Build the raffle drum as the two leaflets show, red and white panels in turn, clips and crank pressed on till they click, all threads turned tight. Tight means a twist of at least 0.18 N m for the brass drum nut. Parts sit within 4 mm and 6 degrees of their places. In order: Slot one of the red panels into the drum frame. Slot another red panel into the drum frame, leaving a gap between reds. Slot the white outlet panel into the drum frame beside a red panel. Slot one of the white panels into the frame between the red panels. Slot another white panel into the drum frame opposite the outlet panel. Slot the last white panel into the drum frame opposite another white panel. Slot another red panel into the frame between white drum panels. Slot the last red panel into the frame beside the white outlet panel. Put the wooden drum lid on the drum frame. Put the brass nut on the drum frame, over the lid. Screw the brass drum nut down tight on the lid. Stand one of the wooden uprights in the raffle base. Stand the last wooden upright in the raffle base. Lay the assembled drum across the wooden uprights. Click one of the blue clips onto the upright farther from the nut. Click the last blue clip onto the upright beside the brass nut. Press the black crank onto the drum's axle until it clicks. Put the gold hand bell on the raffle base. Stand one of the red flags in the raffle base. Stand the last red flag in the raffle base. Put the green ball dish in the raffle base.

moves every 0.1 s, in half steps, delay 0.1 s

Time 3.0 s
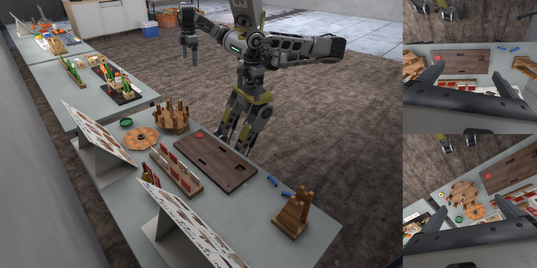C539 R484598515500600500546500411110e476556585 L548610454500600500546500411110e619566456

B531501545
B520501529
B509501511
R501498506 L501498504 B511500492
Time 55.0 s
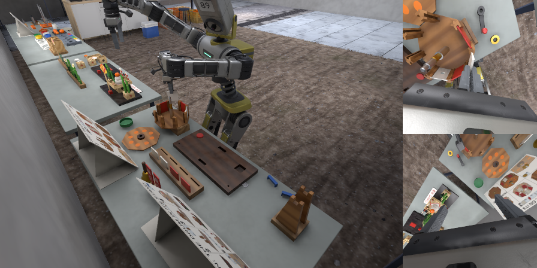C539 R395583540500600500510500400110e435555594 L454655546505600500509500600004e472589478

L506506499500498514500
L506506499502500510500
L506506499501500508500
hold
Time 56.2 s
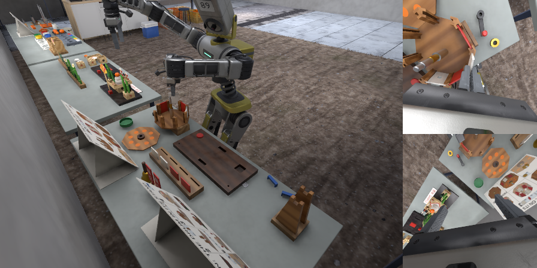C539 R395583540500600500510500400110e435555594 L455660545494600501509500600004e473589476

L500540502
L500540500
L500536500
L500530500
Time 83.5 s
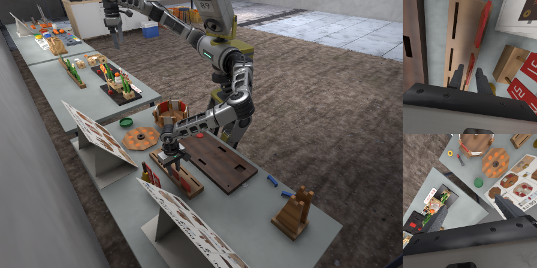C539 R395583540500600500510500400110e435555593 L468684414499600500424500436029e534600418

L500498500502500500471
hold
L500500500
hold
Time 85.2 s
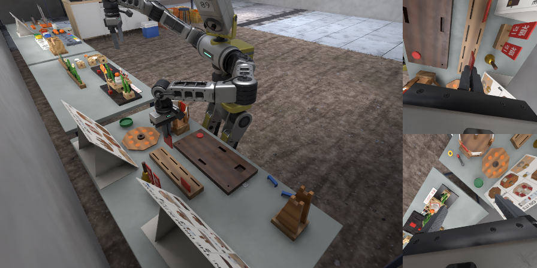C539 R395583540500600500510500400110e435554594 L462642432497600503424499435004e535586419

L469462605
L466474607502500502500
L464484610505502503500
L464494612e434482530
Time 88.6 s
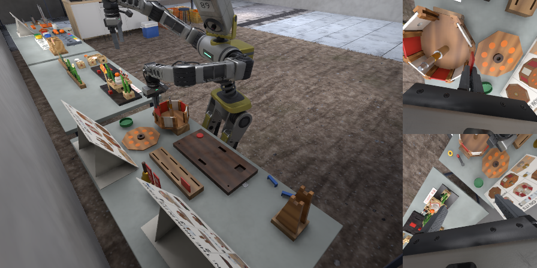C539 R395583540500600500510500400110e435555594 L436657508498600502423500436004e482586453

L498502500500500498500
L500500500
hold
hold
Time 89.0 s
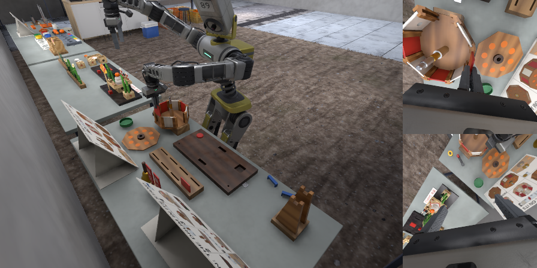C539 R395583540500600500510500400110e435555594 L436658509499600501423500436004e482587454

L500510500
L500522500
L500534500
L498538500e495512507
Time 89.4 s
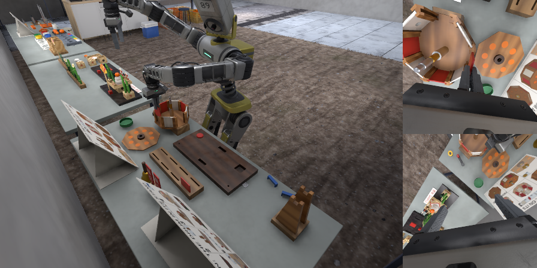C539 R395583540500600500510500400110e435555594 L436660509499600501423500436004e481588454

L500540500
L500540500
L500536500
L500528500
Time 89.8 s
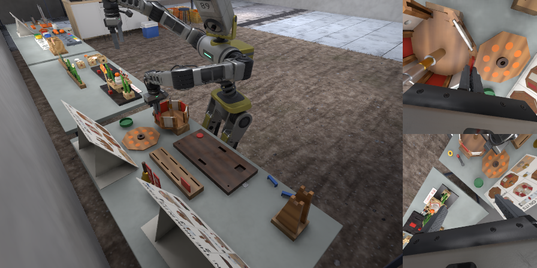C539 R395583540500600500510500400110e435555593 L436669509499600501423500436004e481592455

L500518500
L500510500
L500506500
hold
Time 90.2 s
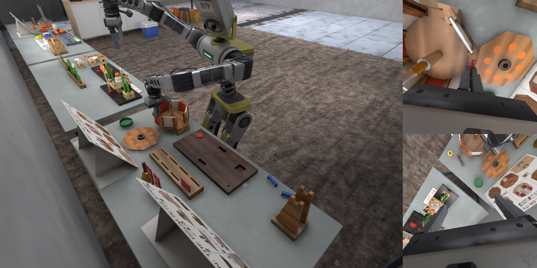C539 R395583540500600500510500400110e435555593 L436673509499600501423500436004e480595456

hold
hold
L500500500500500500522
hold
hold
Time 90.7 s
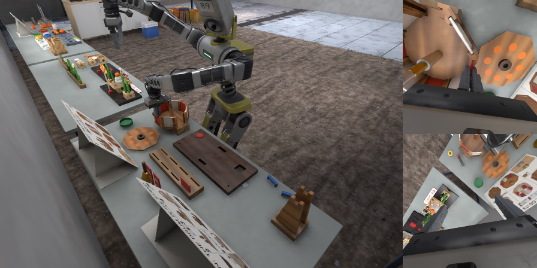C539 R395583540500600500510500400110e435555593 L436673509499600501423500436009e480595456

hold
hold
L502480498
L503456491
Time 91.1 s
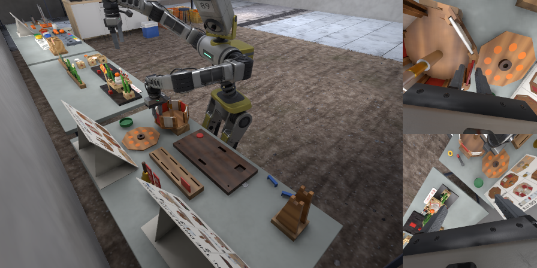C539 R395583540500600500510500400110e435555593 L436673509499600501423500436026e480595456

L510436474
L520426450
L529434424e550456437
L536452404500500498503e563466428
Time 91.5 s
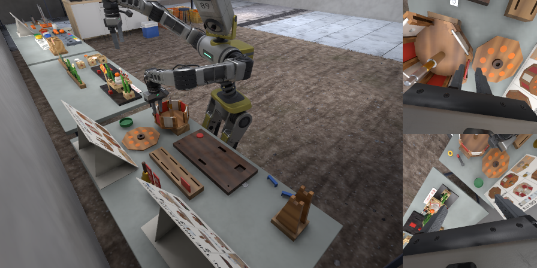C539 R395583540500600500510500400110e435555593 L438661503499600501423500436026e485588449

L541472394e574480424
L544484389e583488427
L545492385
L545498385
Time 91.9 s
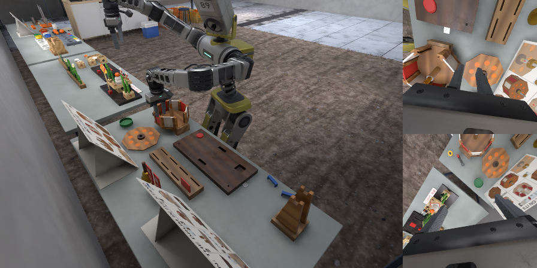C539 R395583540500600500510500400110e435555594 L447653481499600501423500436029e500583434

L545506385
L543510385e586512459
L543514387e584510467
L543514387498500500500e583512474
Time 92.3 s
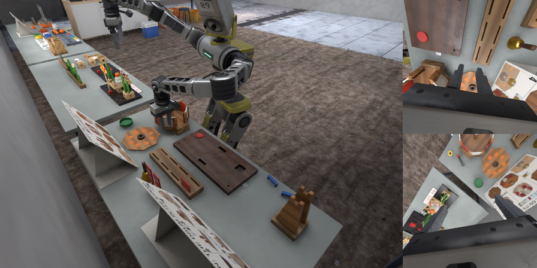C539 R395583540500600500510500400110e435555594 L457654456500600501423500436029e520585422

L545518387e576512481
L543520387
L541522387
L543526387
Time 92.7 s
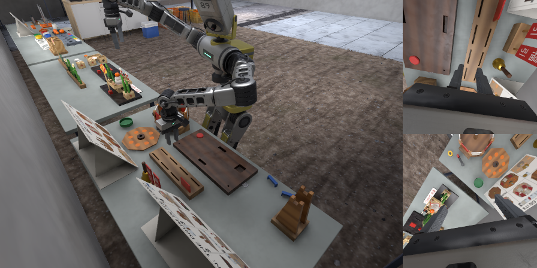C539 R395583540500600500510500400110e435555594 L467658432499600501423500436029e537588418

L544532389
L541538394
L535546409
L526550429e500510500
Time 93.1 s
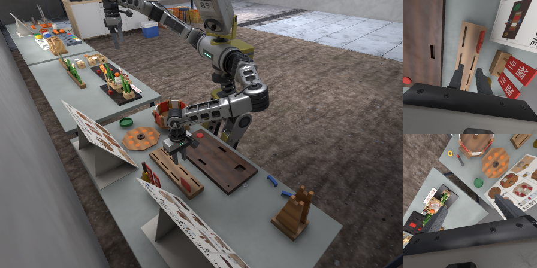C539 R395583540500600500510500400110e435555594 L477665408499600501423500436029e547592417

L517544457
L507530481
L501516496
hold
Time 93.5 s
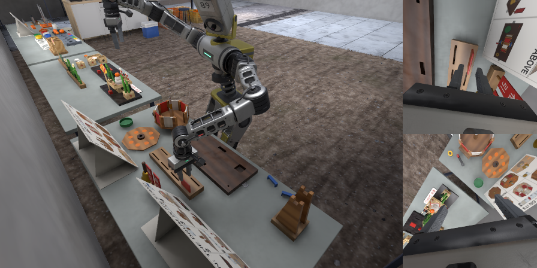C539 R395583540500600500510500400110e435555594 L481674398499600501423500436029e547594417

L500500500
L500500500
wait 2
L500518500
L500534500
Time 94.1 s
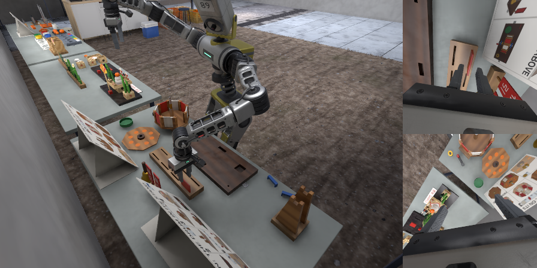C539 R395583540500600500510500400110e435555594 L481674397499600500423500436029e546595417

L500540500500498498500
L500536500
L500526500
L500514500
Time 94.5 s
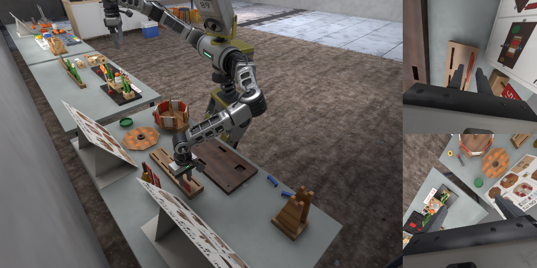C539 R395583540500600500510500400110e435555594 L481682397500600500424500435029e544597417

hold
hold
L500498500500500500471
hold
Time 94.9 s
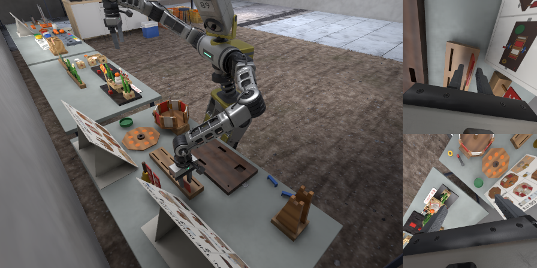C539 R395583540500600500510500400110e435555594 L481684397500600500424500435029e543598417

L500500500
hold
hold
hold
L500476500
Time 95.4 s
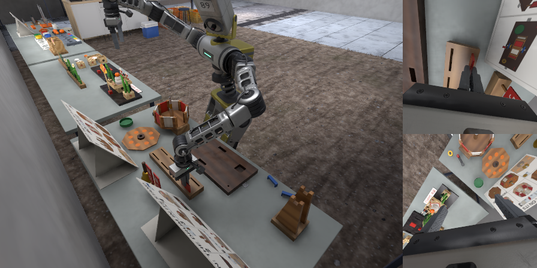C539 R395583540500600500510500400110e435555594 L481684397500600500424500435004e543598417

L498450502
L499422508
L498404514e527470501
L497394527e525468502
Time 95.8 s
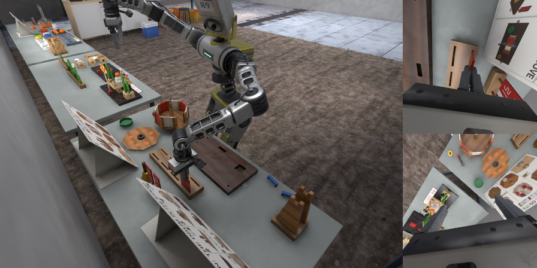C539 R395583540500600500510500400110e435555594 L481674398500600500424500435004e546595417

L495394543e521472503
L492400562500504500500
L491410577500508500500
L489426591502520498500
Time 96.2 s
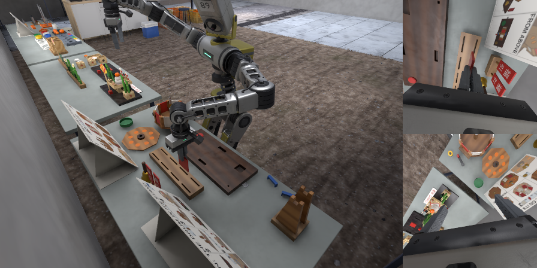C539 R395583540500600500510500400110e435555594 L480651407500600500423500436004e551589418

L487440604504532497500
L487456612504544497500e474474502
L487468616504554497500
L486478620504558497500
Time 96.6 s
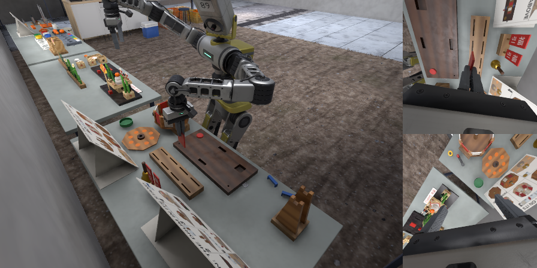C539 R395583540500600500510500400110e435555594 L477638429501600501411501455004e548585418

L487488622506558497500
L485496622506558499500
L485502622506560499500e424478517
L487510622506560499500e419478522
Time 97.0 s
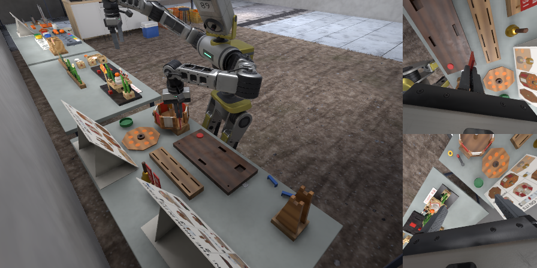C539 R395583540500600500510500400110e435555593 L474635455503600502400503496004e536580420

L486516620508558499500e412486529
L486522620508558499500e407496536
L486528618508558501500e404502545
L485536614508558501500e405512551
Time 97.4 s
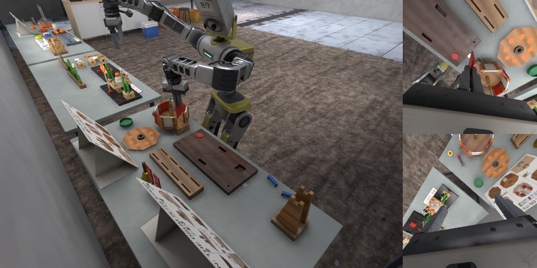C539 R395583540500600500510500400110e435555594 L471638481506600504408504540004e516577426

L487544604506554501500e413520551
L491552579506544501500e434524544
L492552550505530503500e456528530
L494540523504516501500e478524514
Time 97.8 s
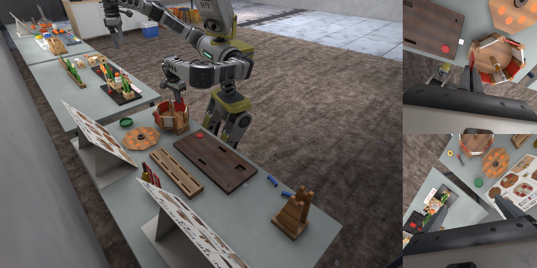C539 R395583540500600500510500400110e435555594 L468647502508599506431501572004e498580436

L497524509
L500512500500500500500
hold
hold
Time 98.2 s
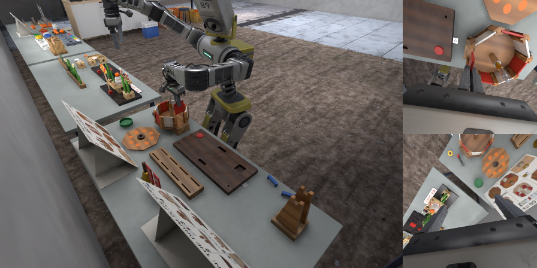C539 R395583540500600500510500400110e435555594 L467653506508599507436500577004e495584438

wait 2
L498500498
L495504497504498497500
L495506497505498495500
L498510498
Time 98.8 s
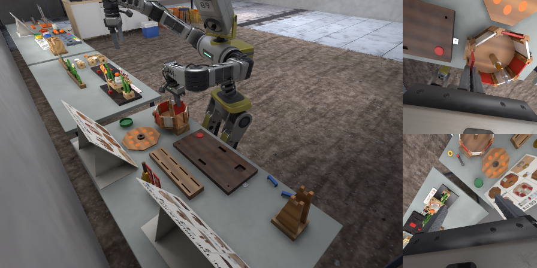C539 R395583540500600500510500400110e435555594 L467653505509599508436500577004e495584438

L498510500
L498508500
L498504498
L500504498497500505500
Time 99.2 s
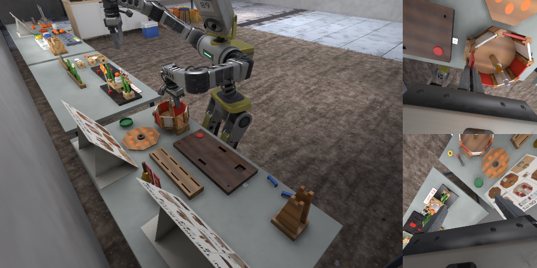C539 R395583540500600500510500400110e435555594 L466655505510599509436499577004e495586438

L502506502493500509500
L503506504490500510500
L503506504490500510500
L503506504492500510500
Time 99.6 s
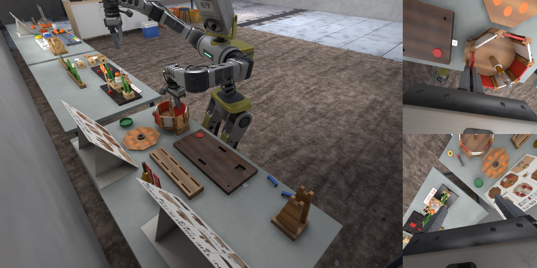C539 R395583540500600500510500400110e435555594 L467656505505600505436500577004e494585439

L502508502495500507500
L502506502497500505500
hold
hold
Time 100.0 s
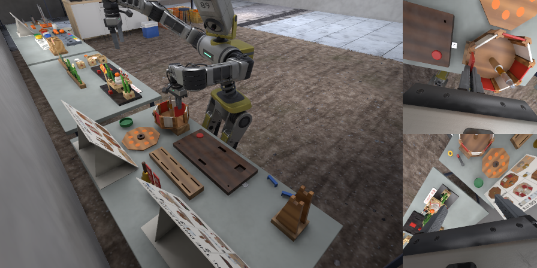C539 R395583540500600500510500400110e435555594 L468658506500600500436500577004e493584440

hold
L500514500
L500528500
L500536500
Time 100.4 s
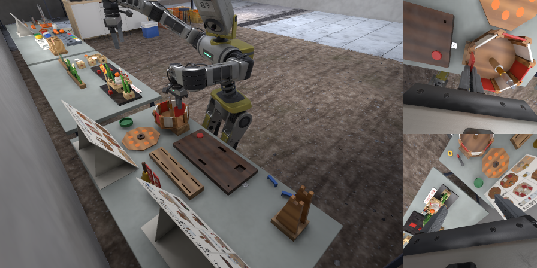C539 R395583540500600500510500400110e435555594 L468659506500600500436500577004e492585441

L500540500
L500540500
L500540500
L500534500
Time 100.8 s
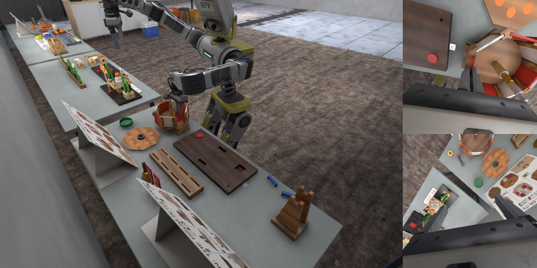C539 R395583540500600500510500400110e435555594 L468667506500600500436500577004e491590441

L500526500e496510503
L500516500e498502500
L500508500
hold
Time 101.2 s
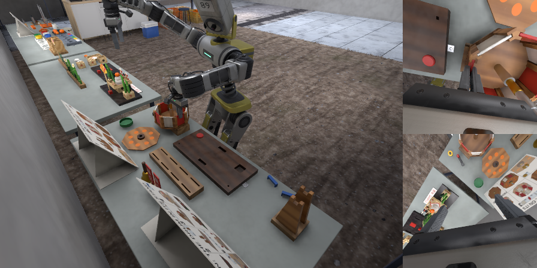C539 R395583540500600500510500400110e435555594 L468673506500600500436500577004e490593442

hold
L500502500500500500522
hold
hold
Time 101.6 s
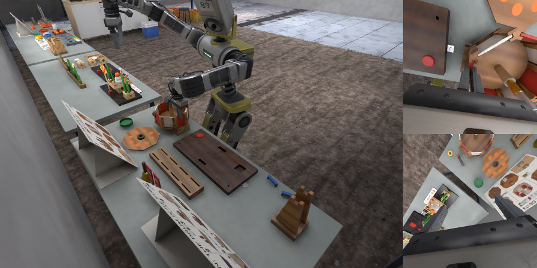C539 R395583540500600500510500400110e435555594 L468673506500600500436500577019e490593442

hold
L500494500500500500505
L496476499500496500500
L489456498500488500512
